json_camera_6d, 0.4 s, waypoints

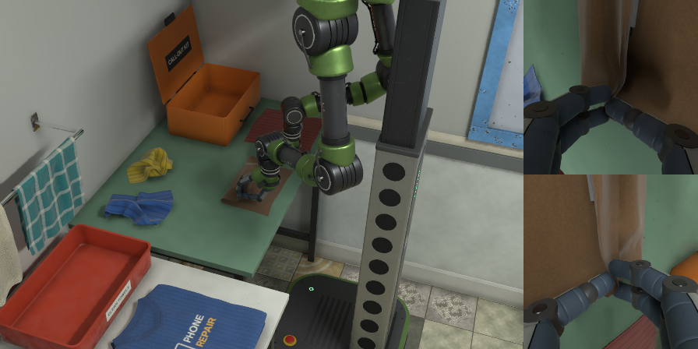R 15 -52 2327, -61 48 64, -72 -67 -18, 0, tips 0 -5 141, 12 6 144, -12 7 144. L -59 66 2170, -61 48 64, 72 67 18, 0, tips 0 4 140, 12 -8 145, -12 -7 144. Base. Camera 1401, 1 -80 -60
{"right": {"position": [0.015, -0.052, 2.327], "rotation": [-0.343, 0.566, -0.750, -0.717, -0.674, -0.181], "gripper": 0.000, "thumb": [0.000, -0.005, 0.141], "index": [0.012, 0.006, 0.144], "middle": [-0.012, 0.007, 0.144]}, "left": {"position": [-0.059, 0.066, 2.170], "rotation": [0.341, -0.566, 0.751, 0.716, 0.674, 0.182], "gripper": 0.000, "thumb": [0.000, 0.004, 0.140], "index": [0.012, -0.008, 0.145], "middle": [-0.012, -0.007, 0.144]}, "base": [0.000, 0.000, 0.000]}

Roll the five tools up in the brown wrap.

{"right": {"position": [0.015, -0.052, 2.327], "rotation": [-0.343, 0.566, -0.750, -0.717, -0.674, -0.181], "gripper": 0.012, "thumb": [0.000, -0.018, 0.145], "index": [0.012, 0.017, 0.146], "middle": [-0.012, 0.017, 0.146]}, "left": {"position": [-0.059, 0.066, 2.171], "rotation": [0.341, -0.566, 0.750, 0.716, 0.674, 0.182], "gripper": 0.012, "thumb": [0.000, 0.018, 0.146], "index": [0.012, -0.017, 0.147], "middle": [-0.012, -0.017, 0.146]}, "base": [0.000, 0.000, 0.000]}
